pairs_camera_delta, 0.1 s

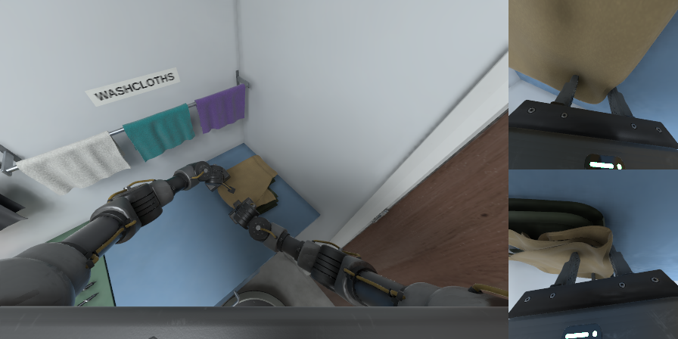R -66 175 858, -18 5 98, -76 63 -18, 53. L -173 70 944, -5 22 97, -76 62 -18, 53. Base. Head 0 50. Camera 1622, 0 -64 -77

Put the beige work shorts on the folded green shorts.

R: position x=+3 y=-2 z=+1 rotation rx=-0.5 ry=+0.0 rz=+0.0 grip=-5 | L: position x=+2 y=-2 z=+2 grip=-6 | base forward=+0 left=+0 turn_left=+0.0
